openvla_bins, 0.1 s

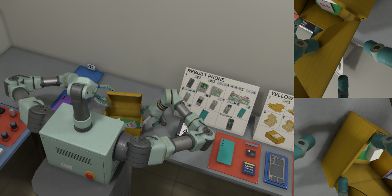R -6 129 1680, -54 57 62, -84 -42 -34, 90, tips 0 -52 146, 46 27 147, -46 27 147. L -214 7 1700, 83 44 34, -44 14 89, 71, tips 0 42 147, 40 -24 147, -36 -21 146. Base. Camera 2151, 6 -71 -71

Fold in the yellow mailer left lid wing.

128 128 128 128 128 128 134 128 128 128 128 128 128 127 127 128 132 124 132 128 128 128 129 128 128 128 127 128 129 128 128 128 128 128 128
